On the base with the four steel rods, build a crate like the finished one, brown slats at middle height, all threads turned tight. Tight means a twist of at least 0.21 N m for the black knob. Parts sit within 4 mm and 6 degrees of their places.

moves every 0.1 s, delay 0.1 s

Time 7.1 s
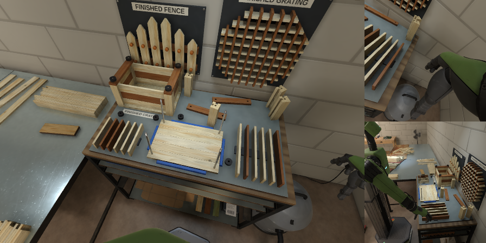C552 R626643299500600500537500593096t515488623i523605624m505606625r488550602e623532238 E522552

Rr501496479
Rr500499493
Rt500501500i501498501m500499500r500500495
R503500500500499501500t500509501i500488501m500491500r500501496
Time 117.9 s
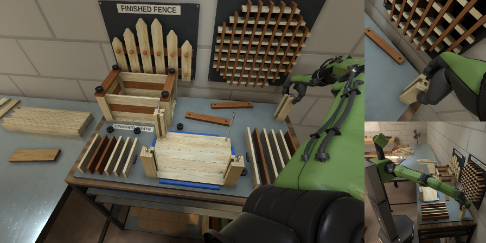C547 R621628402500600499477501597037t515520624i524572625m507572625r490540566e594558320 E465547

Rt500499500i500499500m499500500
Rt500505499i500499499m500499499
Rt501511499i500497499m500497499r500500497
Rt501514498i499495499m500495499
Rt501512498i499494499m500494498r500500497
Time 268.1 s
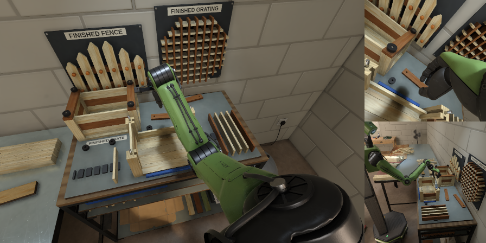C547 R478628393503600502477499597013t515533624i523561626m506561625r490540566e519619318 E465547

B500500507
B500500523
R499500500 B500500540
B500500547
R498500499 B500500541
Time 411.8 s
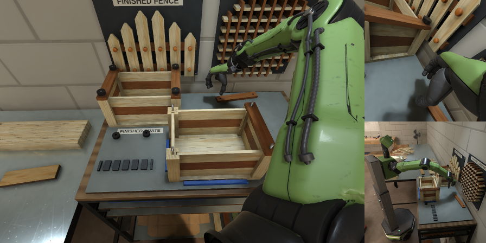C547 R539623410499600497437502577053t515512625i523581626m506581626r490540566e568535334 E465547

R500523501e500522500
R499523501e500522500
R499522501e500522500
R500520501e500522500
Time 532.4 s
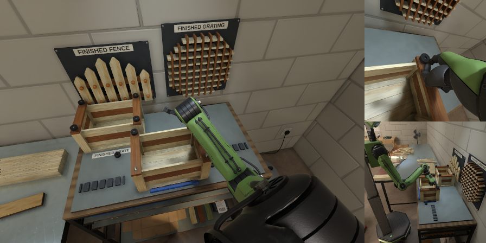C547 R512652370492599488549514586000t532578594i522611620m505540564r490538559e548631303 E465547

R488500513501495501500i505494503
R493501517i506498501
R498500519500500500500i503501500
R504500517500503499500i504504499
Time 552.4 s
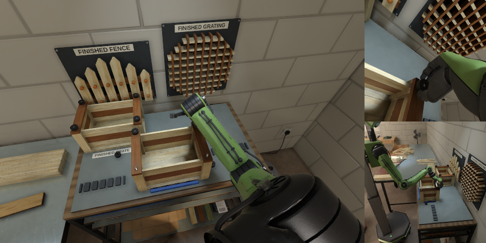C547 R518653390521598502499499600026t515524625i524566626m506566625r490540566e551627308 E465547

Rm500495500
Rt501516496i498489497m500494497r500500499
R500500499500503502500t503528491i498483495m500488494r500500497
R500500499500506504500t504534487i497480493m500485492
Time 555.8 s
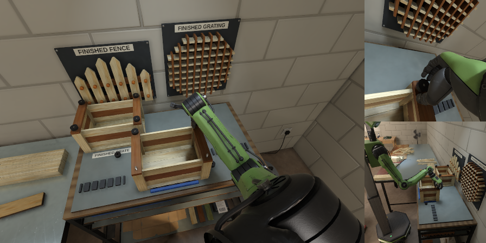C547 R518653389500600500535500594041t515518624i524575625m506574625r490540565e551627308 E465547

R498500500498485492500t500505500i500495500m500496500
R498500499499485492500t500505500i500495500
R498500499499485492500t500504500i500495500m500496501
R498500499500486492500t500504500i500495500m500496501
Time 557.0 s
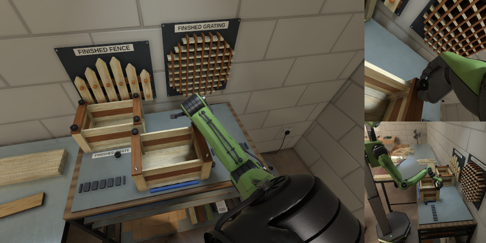C547 R518653389521598502499499600022t515527624i524565625m506563625r490541564e551627308 E465547

R500499500500510506500m499487494r500500497
R501499500501514508500t504528490
R502499500501515509500t505528490r500501497
R502499500501516508500
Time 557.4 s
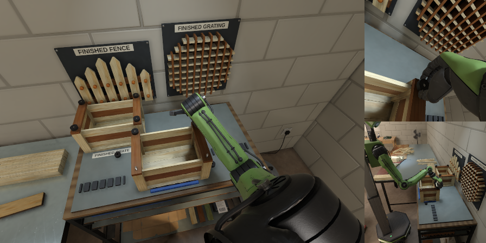C547 R518653389511599500515498599022t513527624i523564625m505563625r490541560e551627308 E465547

R502499500501516509500
R501499500502516509500m500488495r500501497
R501499499502515509500
R501499499502515508500
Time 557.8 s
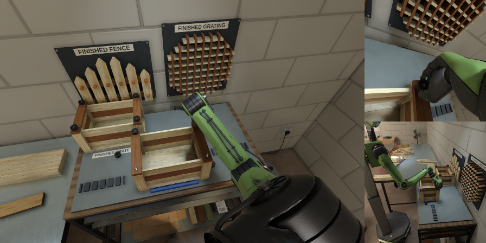C547 R518653389498600501538500593022t514527624i523564626m506563624r490542557e552627308 E465547

R501499499502515508500t506530489i498483494r500501499
R501499499502516509500t506534486i498481493m500486494
R501500499502516509500t507538483i497479491m500485493
R501500499502514508500t507540482i496479491m499484493
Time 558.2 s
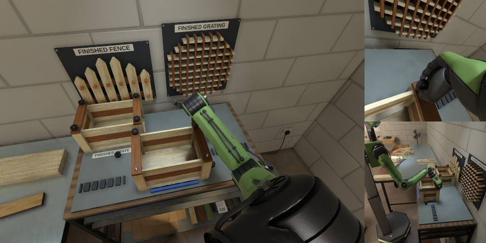C547 R518653389487599505558503581021t513527624i525563625m506562624r490543556e552627308 E465547

R500499500502511506500
R500499500501507503500t508540482
hold
R500499500500501501500t509540481i498479491m501486494
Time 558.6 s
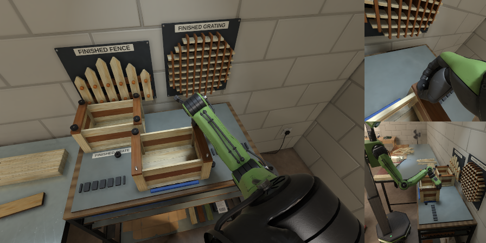C547 R519653389481598510568506573021t513526624i522563625m505561623r490543556e553627308 E465547

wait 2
Rt506532488i498484494m499490496
Rt502511497i499494498m499496499
Rt500499500i499501500m500501500
Rt500498500i499502500m500502500
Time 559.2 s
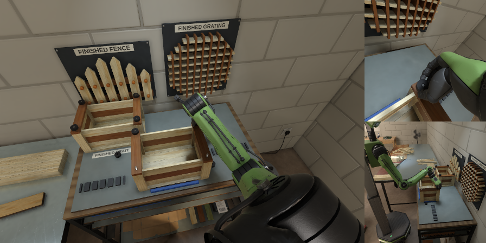C547 R519653389481598510568506573023t514525624i524564625m505562623r490543556e553627308 E465547

Rt500498500i499504500m500503500
Rt500497499i500504500m500504500
Rt501492499i500510500m500511501r500498504
Rt501494500i501508500r500497506
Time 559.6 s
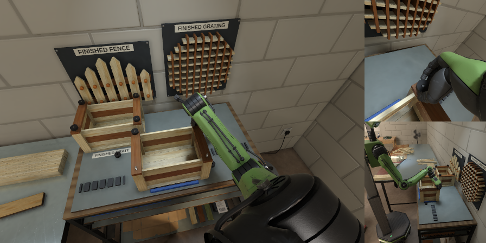C547 R518653390480598510568506573029t513522624i523567625m506565623r490543556e552627308 E465547

Rt501497500m501507501r500498507
Rm501503501r500499506
Rt501501500i500501500r500500504
hold
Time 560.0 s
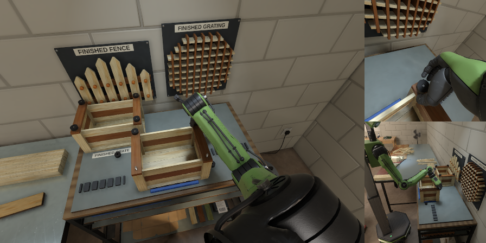C547 R518653390480598510568506573043t514517624i524575625m506575625r490540564e552627308 E465547

Rr500500501
hold
Rr500500501
hold
R499501499499497499500
R499501499499494497500t500501500
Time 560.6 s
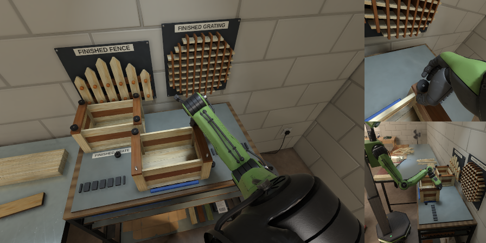C547 R518653389481598509567506574043t515517624i524576625m507575625r490540566e552627308 E465547

R499501499499492496500
R499500500498490495500
R498500500498487493500
R498499501498486492500
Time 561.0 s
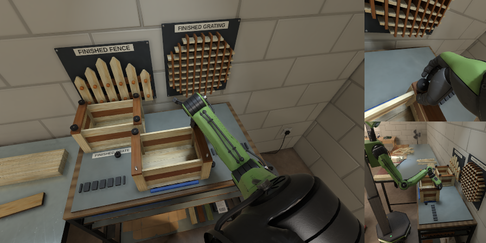C547 R518653389488599504556503583042t515518624i524576625m507575625r490540566e552627308 E465547

R498499501498486492500
R498500501498485492500
R498500500498485492500
R498500500498485492500
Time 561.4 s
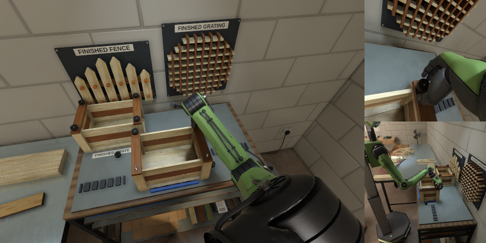C547 R518653389499600500537500593042t515518624i524576625m507575625r490540566e551627308 E465547

R498500500499485492500
R498500500499485492500
R498500499499486492500
R498500500499486492500
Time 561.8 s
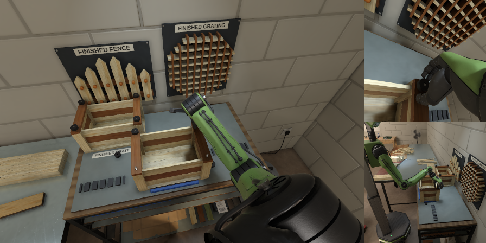C547 R518653389511599499515499599042t515518624i524576625m507575625r490540566e551627308 E465547

R499500500499488493500
R499500499500490494500
R498500499500492496500
R499500500500493496500
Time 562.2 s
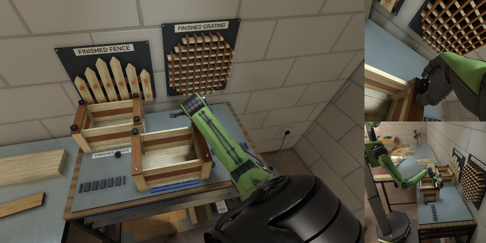C547 R518653389520598501500499600042t515518624i524576625m507575625r490540566e551627307 E465547

R499500500
hold
hold
Rt500504500i500495500m500495500
hold
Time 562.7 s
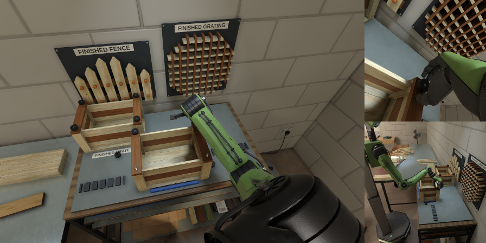C547 R517653389522597502496499600042t515518624i524576625m507575625r490540566e551628307 E465547

Rt500504500i500495500m500495500
Rt500504500i500495500m500495500
Ri500495500m500495500
Rt500503500i500495500m500495500
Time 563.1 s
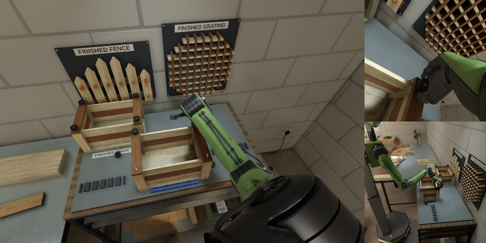C547 R517654389522598502496499600030t515523624i524569625m507568625r490540566e551628307 E465547

Rt500503500i500495500m500499500
Rt500504501i500500499
Rt500505499i499496499m500496498
Rt502521493i498488496m499488495r500500497
Rt504534486i497480494m499481492
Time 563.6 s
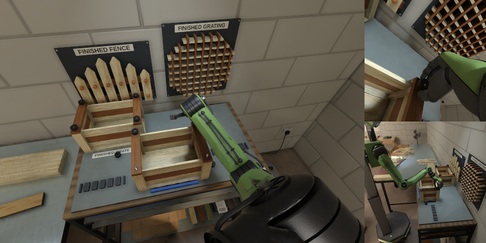C547 R517654389522598502496499600023t515527624i524566625m506565625r490540565e551628307 E465547

Rt505538483i497478492m499479491r500500497
R500499499500501501500t505538483i497478492r500500497
R500499499500504502500
R501499500500508504500r500500497
R501499500500513507500r500501497
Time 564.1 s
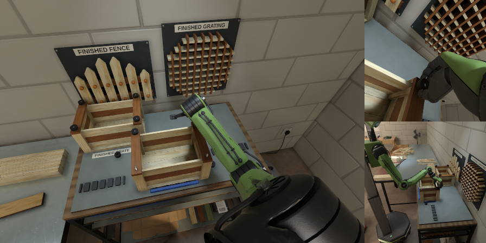C547 R517654389520598501500499600022t514528624i523565625m507565625r490540561e551627307 E465547

R502499500501515508500
R502499500501516509500t508538482r500501497
R502499499501516509500
R502499499501516509500
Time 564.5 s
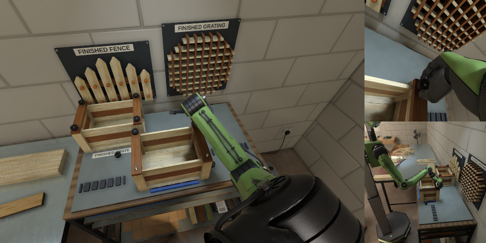C547 R518654389509600499519499598022t512528624i524564625m507565625r490542558e551627308 E465547

R502499499502516508500m498480491r500501499
R502499499502516508500
R502499499502516509500
R502499499502516509500
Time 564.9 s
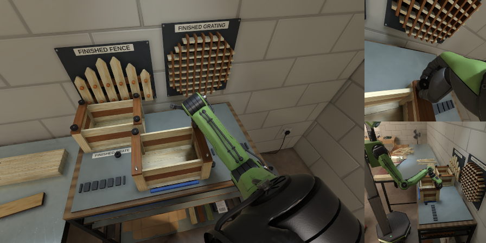C547 R518654389495600501543501590021t512528624i524564625m505564625r490543556e552627308 E465547

R502499499502516508500t510538482
R502499498502516508500
R502499498502513507500
R501499499501509505500
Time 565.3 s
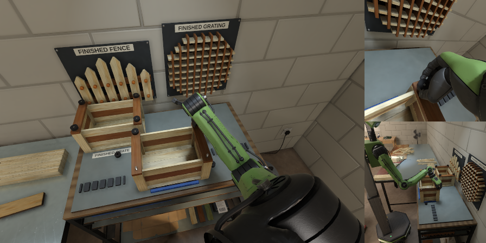C547 R518654389484598507562505578021t513528624i524564625m505563624r490543556e553627308 E465547

R500499499500505503500m500482493
hold
R500500499500501501500t511539482
hold
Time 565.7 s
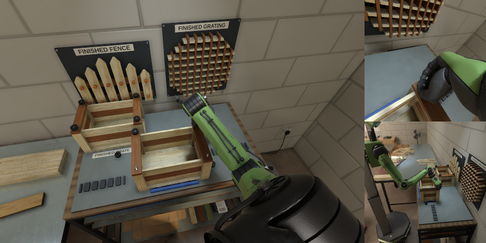C547 R518653389482598509567506574021t512527624i524564625m505563624r490543556e553627308 E465547

hold
R500500499499500500500t506521494i498489497m500491497
R500500499499498499500t499500500i500499500m500499500
R499500499499496498500t500499500i500501500m500501500
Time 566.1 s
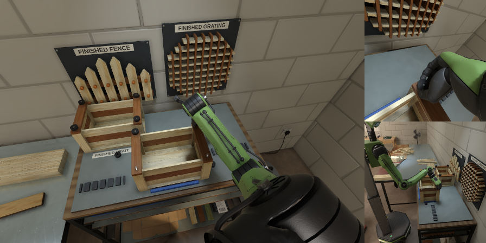C547 R519653389482598508566506575022t512527624i524564626m505563624r490543556e553627308 E465547

R499500499499494497500t500498500i500503500m500503500
R498500500499491496500t500497500i500504500m500504500
R498500500499487494500t501493499i500508499m500508500r500499502
R497500500498485492500t502493500i500508500m501508501r500499505
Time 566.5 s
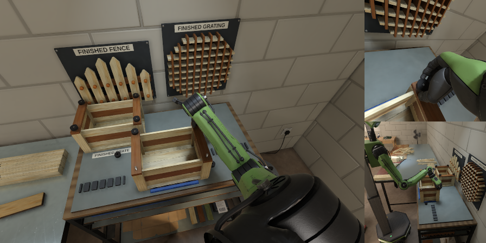C547 R518653389488599505556503583032t512522624i524570626m505568624r490542557e552627308 E465547

R498499501497484491500t502496500i500505500r500498506
R498499501498484491500r500498506
R498500501498485492500t501501500m500501500r500499505
R498500500498485492500m500501500
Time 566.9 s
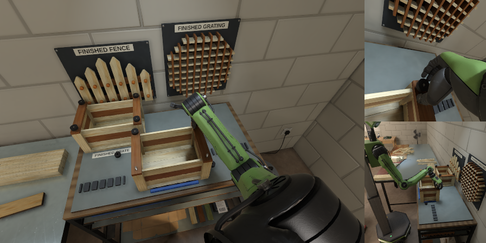C547 R518653389500600500535500594041t514518624i524574626m506574625r490540564e551627308 E465547

R498500500498485492500t501505500i500495500m500496500r500500502
R498500500499485492500t501505500m500495500
R498500500499485492500i500494500m500495500
R498500499499484491500t500504500i500494500m500495500
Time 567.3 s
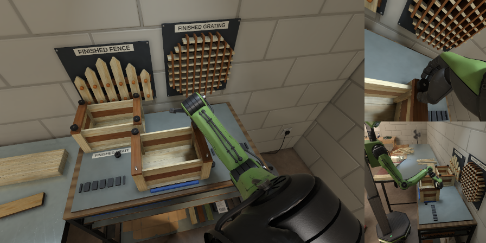C547 R518653389511599499516499599033t515523624i524570626m506570625r490540566e551627308 E465547

R498500499500485492500i500494500m500495500
R498500499500490494500t500503500i500497500m500495500
R499500499500495497500t500499500i499500500m500498500
R499500500500497499500t501514496i498491497m500493497r500500499
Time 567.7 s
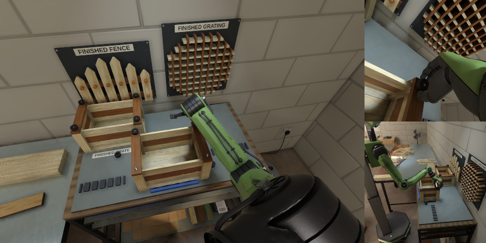C547 R518653389521598502498499600027t515525624i524567626m506566626r490540566e551627307 E465547

R499500499500498499500t503529490i498484495m500487494r500500497
Rt503529490i498484495m500487494
R500500500500501500500t502528490i498484495m500487494r500500497
R500499500500503502500t502531488i497482494m499484493r500500497
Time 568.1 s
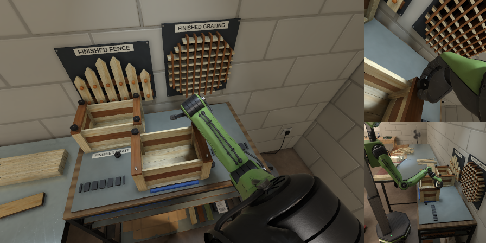C547 R517654389522598502496499600023t516527624i524565625m506565625r490540563e551628307 E465547

R500499500500506503500t503535485i497480493m499483492
R501499500500511506500t503538483i497478492m499481491r500500497
R502499500501515508500r500501497
R502499500501517510500t505538483
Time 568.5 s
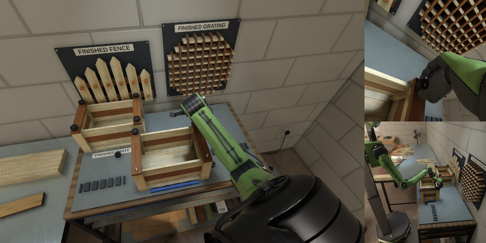C547 R518653389514599500511499599022t514527624i525563625m507565625r490540559e551627308 E465547

R502499499501518510500i495481492r500501498
R503499499501518510500
R503499499502517509500t510539482i496482493m498480491r500501498
R504499498502517509500
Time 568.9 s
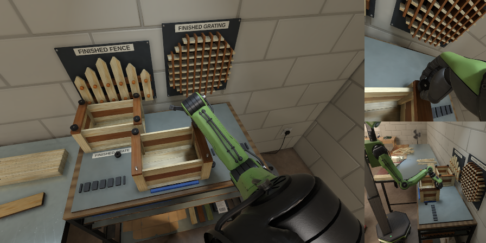C547 R518653389499600500536500593021t508528623i524561625m507566625r490541557e552627308 E465547

R504500497502518510500t515539482r500501499
R503499498502518510500
R503499499502517509500
R503499499502513506500t516536483i494481492r500501500
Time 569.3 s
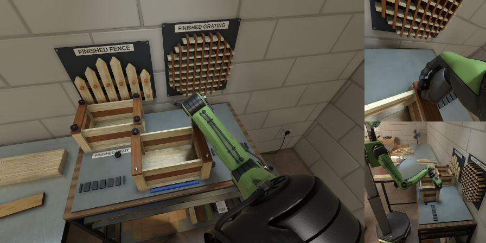C547 R518654389486599505557504582019t508530623i527561625m505565625r490542556e552627308 E465547

R503499499501508504500
Rt518537483m500480491
hold
Rt519537482i493481491
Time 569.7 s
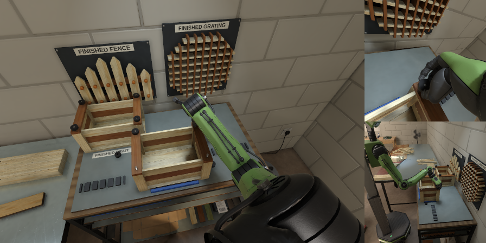C547 R518653389484598507562505578018t508530623i527561625m504565624r490543556e553627308 E465547

hold
Rt516529489i494484493m502485494
Rt506510497i498495498m501495498
Rt499499500i501500500m500501500
Rt499498500i501502500m499502500
Rt500498500i500503500m499503500
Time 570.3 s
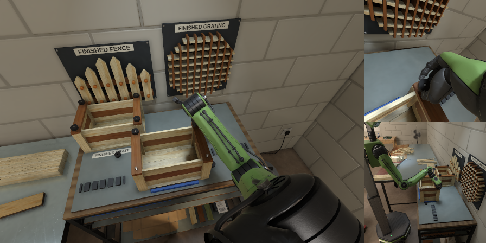C547 R518653389483598507562505578023t507527623i528564625m504566624r490543556e552627308 E465547

Rt500497499i500503499m499504500
R500500499500501500500t504489500i500513499m501512500r500498504
Rt506488501i498514500m502510501r500499505
Rt506492502i497510501m502506501r500499505
